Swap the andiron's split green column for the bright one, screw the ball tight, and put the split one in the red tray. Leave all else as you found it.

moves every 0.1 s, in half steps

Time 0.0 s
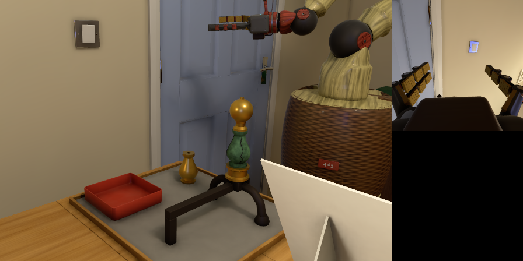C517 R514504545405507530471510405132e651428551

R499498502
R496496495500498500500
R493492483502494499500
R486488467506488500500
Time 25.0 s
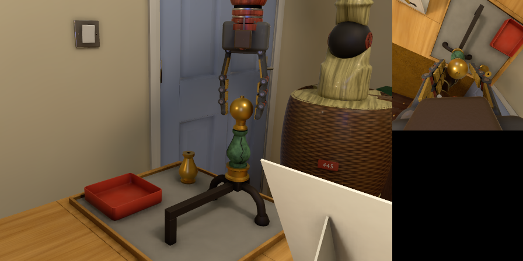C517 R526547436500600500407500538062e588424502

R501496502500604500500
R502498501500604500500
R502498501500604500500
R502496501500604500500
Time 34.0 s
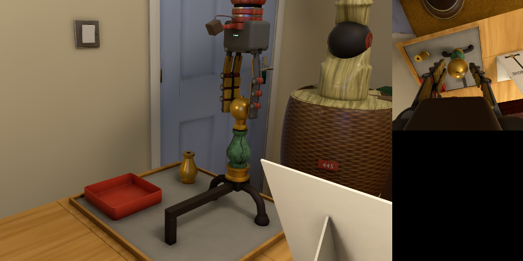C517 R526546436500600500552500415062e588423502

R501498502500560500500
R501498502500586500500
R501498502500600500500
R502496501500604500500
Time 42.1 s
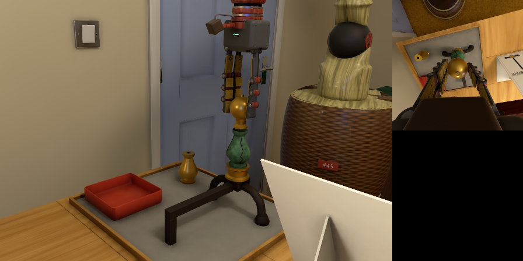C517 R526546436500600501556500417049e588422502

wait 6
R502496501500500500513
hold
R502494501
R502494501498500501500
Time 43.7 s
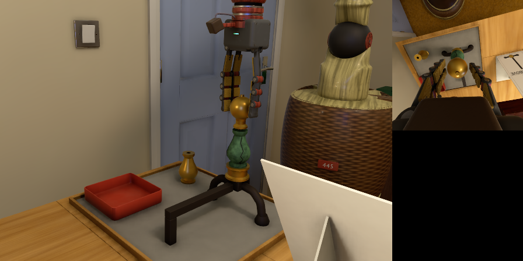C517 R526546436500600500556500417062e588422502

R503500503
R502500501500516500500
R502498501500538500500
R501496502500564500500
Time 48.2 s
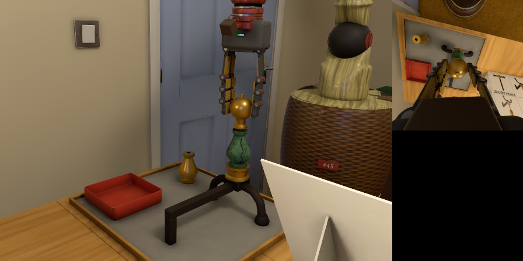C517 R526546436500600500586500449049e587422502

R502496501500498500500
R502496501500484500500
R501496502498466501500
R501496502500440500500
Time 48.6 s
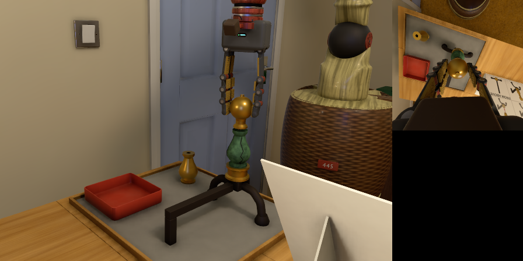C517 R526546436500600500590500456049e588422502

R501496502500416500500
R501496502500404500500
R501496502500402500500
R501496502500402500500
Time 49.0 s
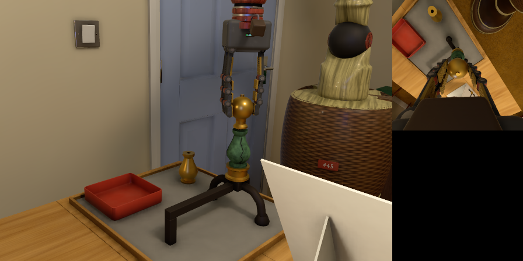C517 R526546436500600500597500525049e587422502

R501496502500402500500
R501496502500402500500
R501494502500402500500
R501494502500402500500
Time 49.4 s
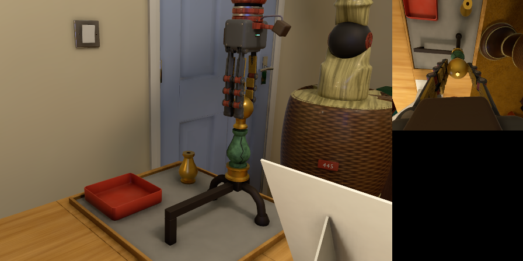C517 R526546436500600500556500583049e587421502

R501494502500402500500
R501492502500402500500
R501492502500402500500
R501492502500402500500
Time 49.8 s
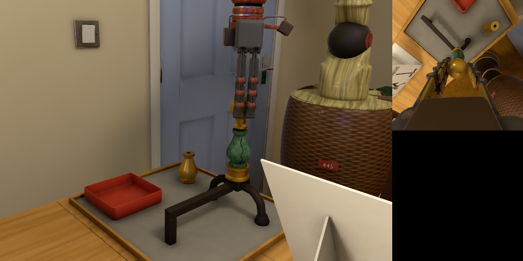C517 R526546436500600500495500600049e588421502

R501490502500402500500
R501492502500416500500
R502496501500436500500
R502498501500462500500
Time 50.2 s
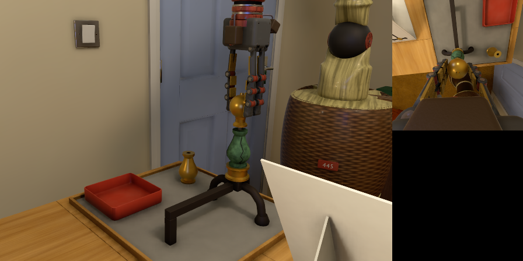C517 R526545436500600500435500576049e588421502

hold
hold
R502480501498500501500
R499464502
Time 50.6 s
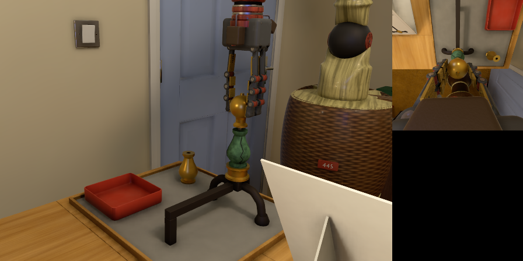C517 R526544436500600500427500568049e588421502

R481452508500504500500
R462458512502508499500
R440492514500510500500
R425534514500512500500
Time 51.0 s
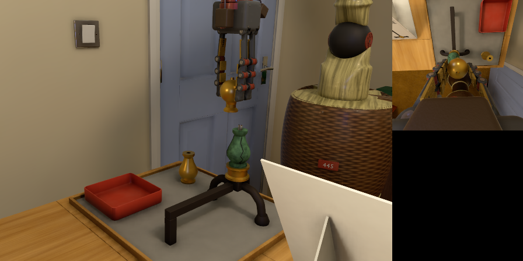C517 R518538438500600500430500572049e585421503

R430568517500512500500
R442582515501510502500
R456590513499506502500
R466592510499506502500
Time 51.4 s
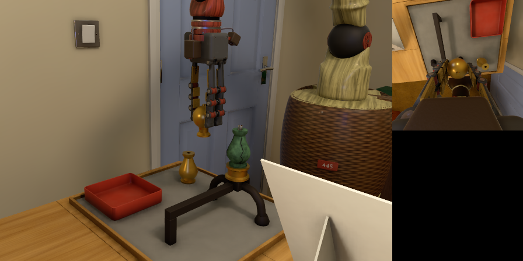C517 R504555441501600500436501577049e573430498

R469592509499506502500
R471596509501504502500
R475594506501504502500
R479592506499504502500
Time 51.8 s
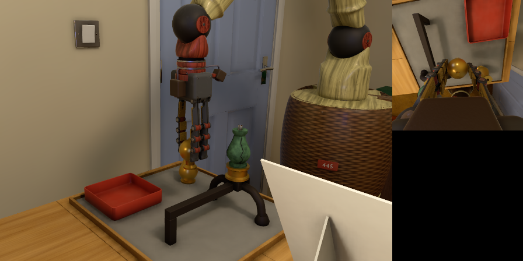C517 R498576442501600501439500579049e563442493

R487584504
R495576504
R501554502
R503536503
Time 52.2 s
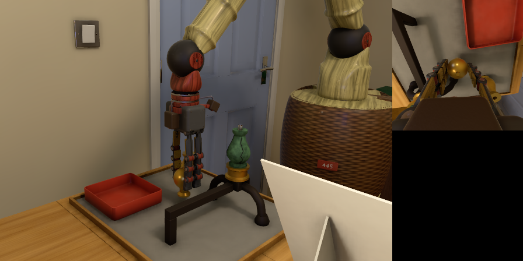C517 R495591443501600500439501580049e557451490

R502514501
R504502501
hold
hold
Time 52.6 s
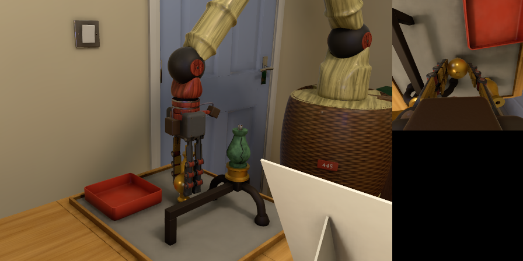C517 R495595443500600500439500579049e556453489

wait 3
R502494499
hold
hold
R502496501
hold
R502498501
R502500501
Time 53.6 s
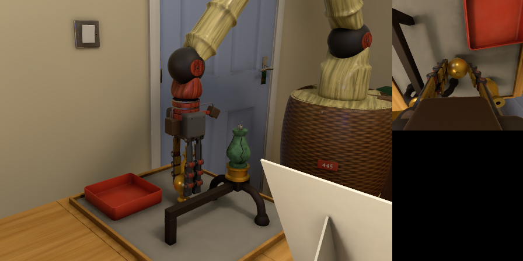C517 R495595443500600500439500579049e556453489

R502502501
R502504501
R502504501
R502504501
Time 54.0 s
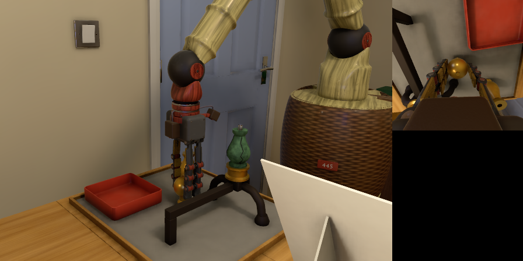C517 R495597443500600500439500579049e556454489

R502504501
R502494501
hold
hold
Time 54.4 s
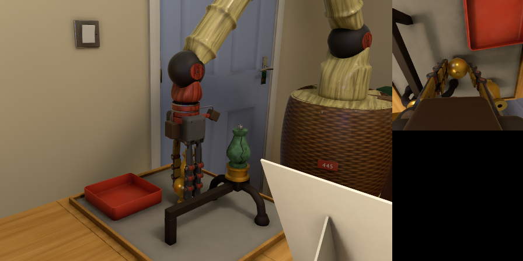C517 R495597443500600500439500579049e556454489

hold
hold
hold
R504496501500500500523
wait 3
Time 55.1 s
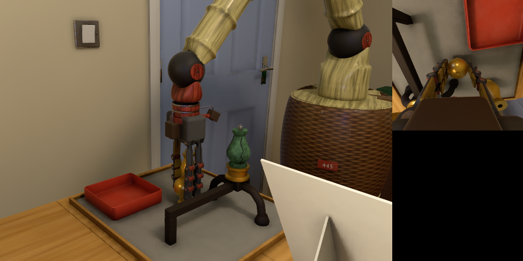C517 R495597443500600500439500579050e556454489

hold
hold
hold
hold
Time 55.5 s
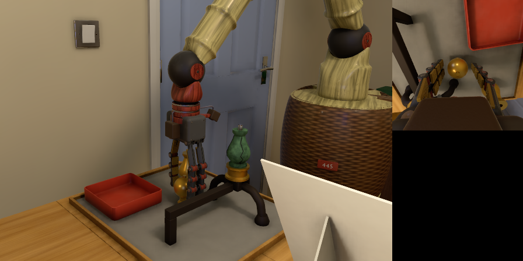C517 R495597443500600500439500579072e556454489

hold
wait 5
R502492501
R502480501
R502462501
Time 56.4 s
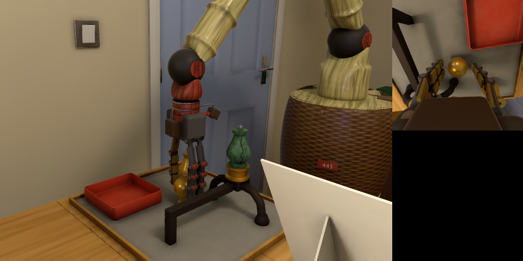C517 R495596443500600500439500579072e556453489

R502438499
R502420501
R509406502499500502500
R513398502496500507500
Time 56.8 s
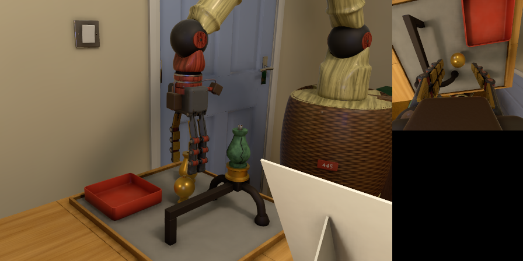C517 R496578443498600498439500579072e561444493

R519394501493500511500
R526396503491498511500
R535400504490496514500
R545406503488494514500
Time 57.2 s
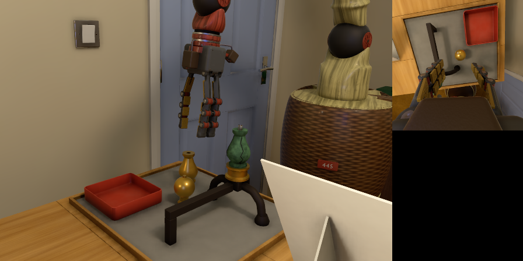C517 R502557443488599491438500578072e575429502

R562418504488494514500
R577432506488492514500
R588450509488490514500
R595464509488488514500
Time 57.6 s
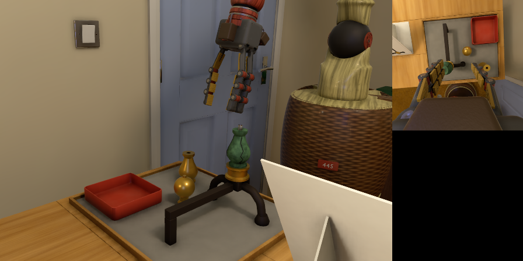C517 R516545444479596481434500575072e594417514

R590482508489488512500
R579492505490490509500
R558500505493492504500
R537500504496494501500
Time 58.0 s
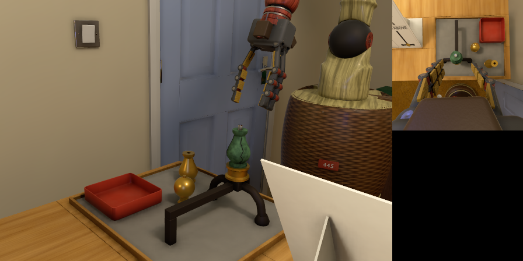C517 R533543445473592472428500569072e607413523

R516500504
hold
R501496502500500500500
hold
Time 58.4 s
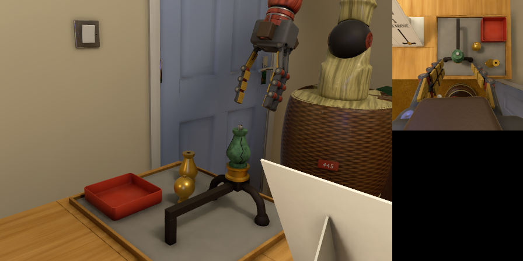C517 R534543445473592472427500569072e608413524

hold
hold
hold
R499498502
R497498503
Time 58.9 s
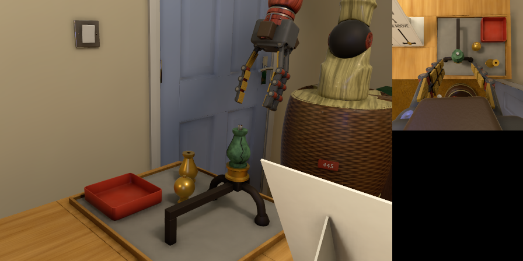C517 R534543445473592472427500569072e608413524

hold
hold
R501498502500500500504
R498510501
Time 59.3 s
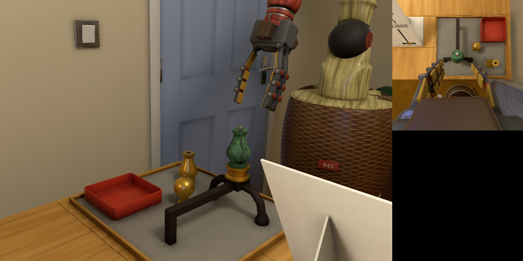C517 R534543445473592472427500569072e608413524

R494524495
R488544489
R485558484
R482574481
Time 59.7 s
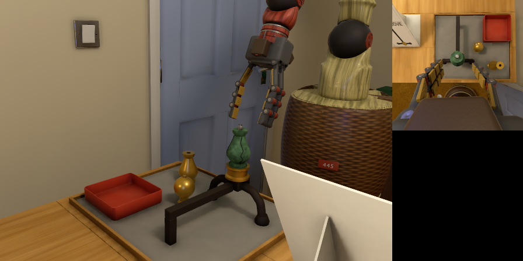C517 R531554442473592472427500569076e602416517

R479580479498500501500
R480570481
R483556486
R489538491
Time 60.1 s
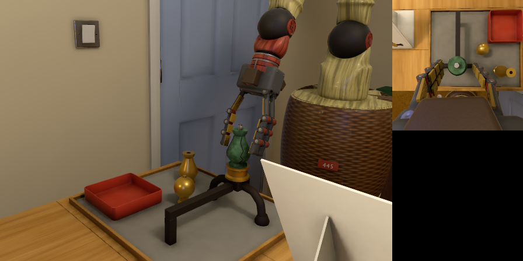C517 R527568438474592472427500569076e592424507

R494528495
R497512497
hold
hold
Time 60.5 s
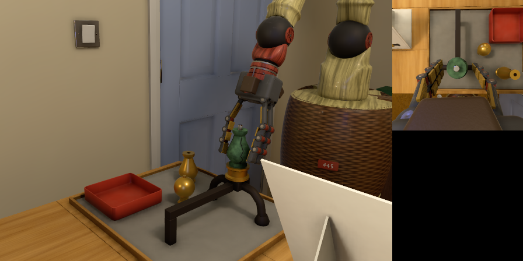C517 R526572437473592472427500569076e590426504

hold
R501496502500500500462
hold
hold
hold
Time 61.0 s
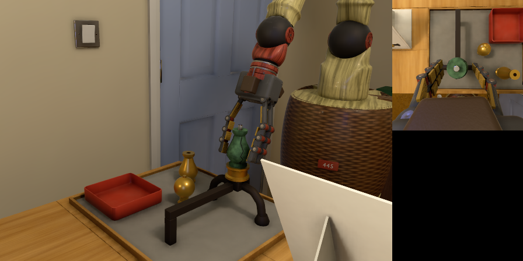C517 R526572437473592472427500569076e590426504

hold
hold
hold
hold
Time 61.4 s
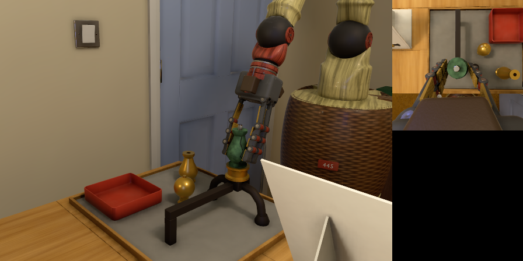C517 R526572437473592472427500569052e590426505

hold
hold
hold
hold
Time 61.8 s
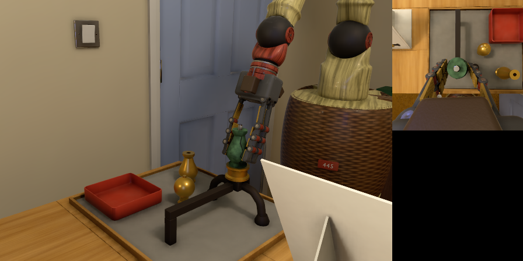C517 R526572437473592472427500569052e590426505

R501494502
R501482502
R501464502
R502442501
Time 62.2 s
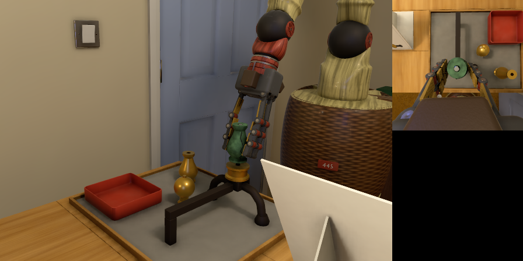C517 R526568437473592472427500569052e591424506

R503426503
R501418502
R501418502
R501420502
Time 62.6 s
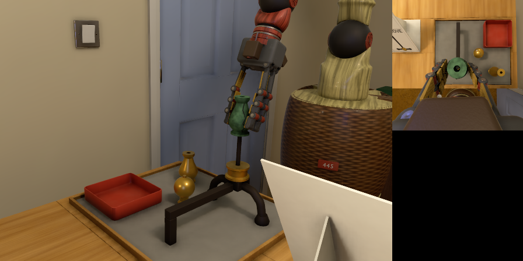C517 R526551437473592472427500569052e598418513

R497422503
R478438504500502500500
R456460505500506500500
R430502504500510500500
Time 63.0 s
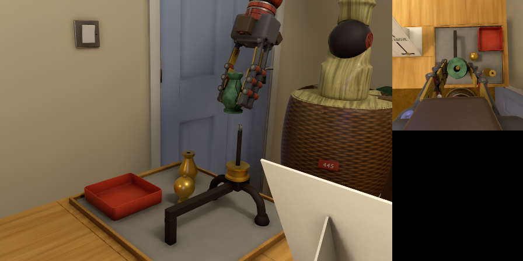C517 R520541438473592473429500571052e600415517

R414536507500514500500
R409554509499514502500
R407552511499512502500
R410552513499512502500
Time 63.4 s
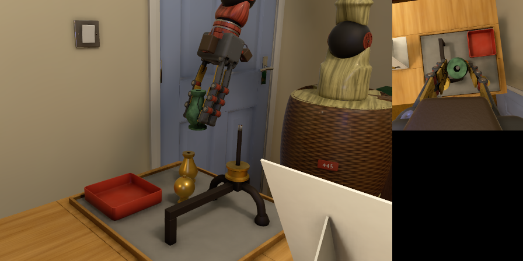C517 R500552439471593475436501577052e587422509

R411550510499512502500
R411552510499512502500
R409552509501510502500
R411552508501510502500
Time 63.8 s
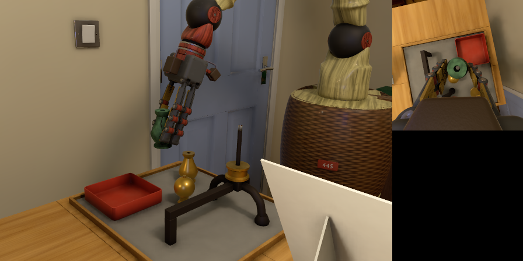C517 R480565441470593478443501582052e571432503

R411552508499510504500
R413552510499510504500
R417554508499508502500
R435562507499506502500
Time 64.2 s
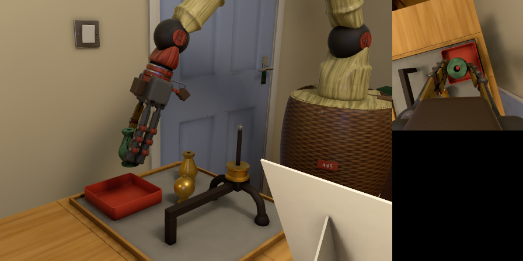C517 R462577443468593480448501586052e556445499

R457568505
R482554501499502504500
R496534501
R502512501
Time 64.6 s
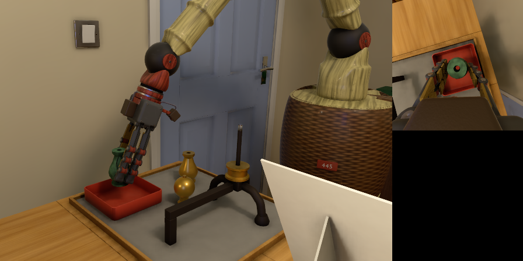C517 R458589443466592480449500586052e550454497

hold
hold
hold
hold
hold
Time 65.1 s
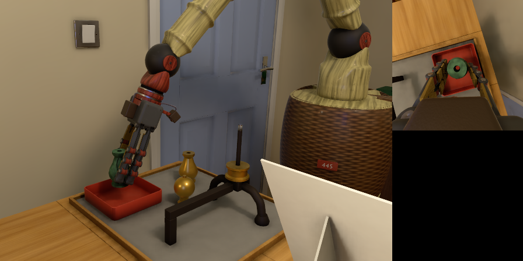C517 R457589443466592480449500586052e550455497

R506494500
hold
hold
hold
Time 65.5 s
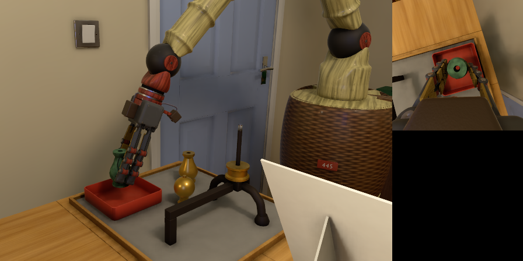C517 R458589443466592480449500586052e550455497

R502510501
R502528501
R504542501
R502542499
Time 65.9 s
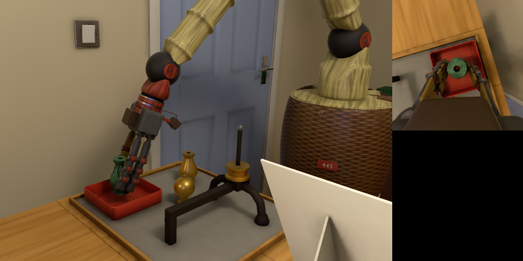C517 R458595443466592480449500586052e548459496

R502532501
R502516501
R502502501
hold
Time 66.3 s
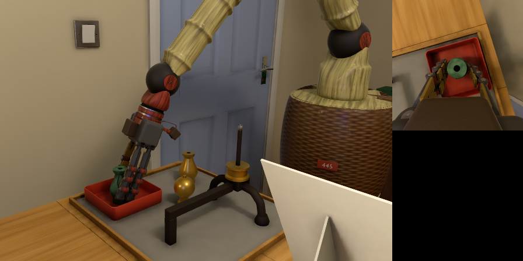C517 R458600443466592480449500586052e546462495

hold
R502496501
hold
hold
hold
R502494501
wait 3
R502494501500500500522
R502496501
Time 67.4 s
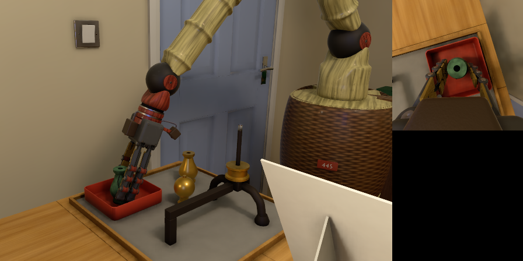C517 R458600443466592480449500586052e546462495

R502498501
R502500501
hold
hold
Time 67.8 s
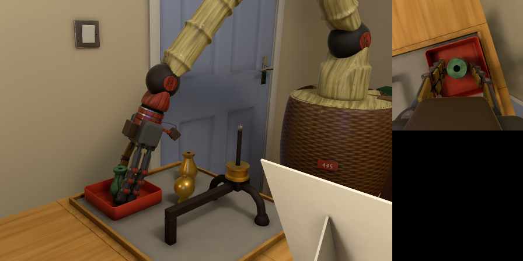C517 R458600443466592480449500586068e546462495

hold
hold
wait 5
R504494501
hold
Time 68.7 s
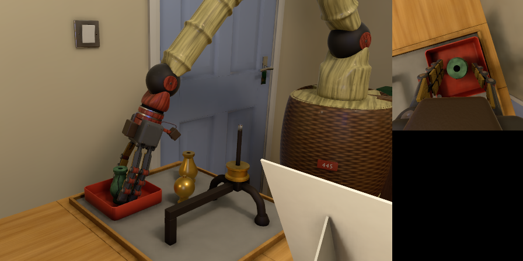C517 R458600443466592480449500586074e546462495

R505488503
R510476505
R518454511
R526434515
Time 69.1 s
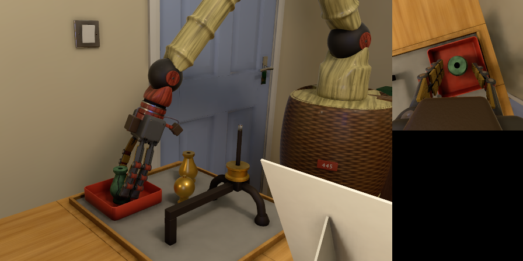C517 R460596444466592480449500586074e549458496

R531418518
R536410521
R545416530
R559434543
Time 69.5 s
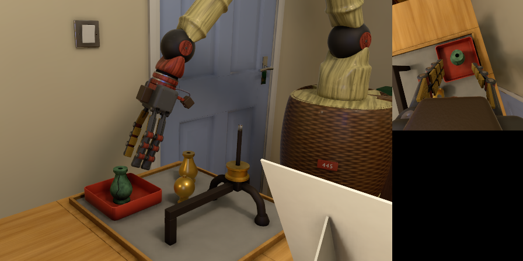C517 R467578448466592480449500586074e558444502

R573458553501502498500
R579478562
R582492565501504498500
R582498565
